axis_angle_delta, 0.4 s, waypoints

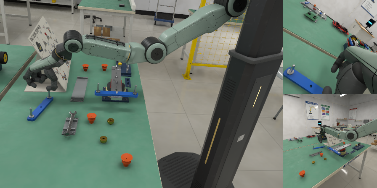R 339 770 888, 3 4 -100, 67 74 5, 26, tips 22 25 129, 22 87 130, 8 53 89, -13 49 79. Base. Camera -645 1004 1432, 69 -54 -48, -56 -82 11

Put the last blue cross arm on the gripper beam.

position: -1.2 1.1 -9.0; rotation: -0.72 0.69 0.04 0.7; gripper: 2.6; thumb: 0.0 0.0 0.0; index: -0.1 0.1 0.0; middle: 0.0 0.0 0.0; ring: 0.0 0.0 0.0
base: 0.0 0.0 0.0
